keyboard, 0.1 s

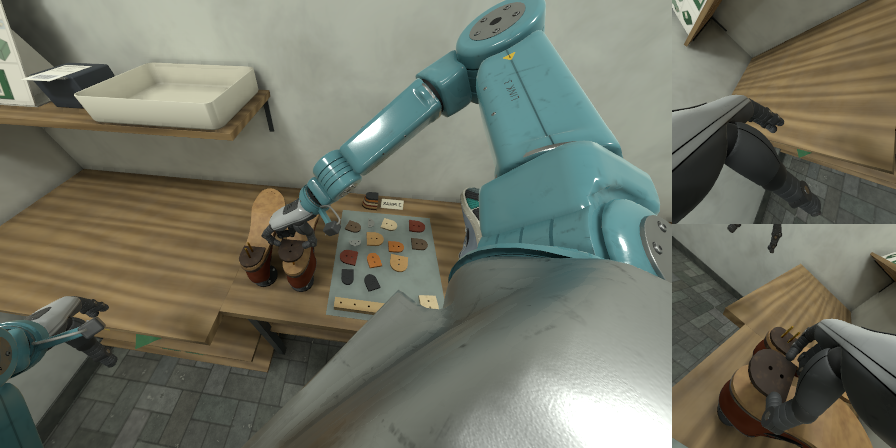R -105 440 309, -1 100 -8, -99 0 11, 32, tips 15 15 111, 17 79 111, 6 44 64. L -426 440 117, 0 100 0, 67 0 -74, 96, tips 15 12 123, 21 -106 124, 4 -106 125. Base. Head -42 49. Camera 627, 0 76 65, 100 0 0

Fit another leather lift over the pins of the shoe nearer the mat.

R> f2 x15
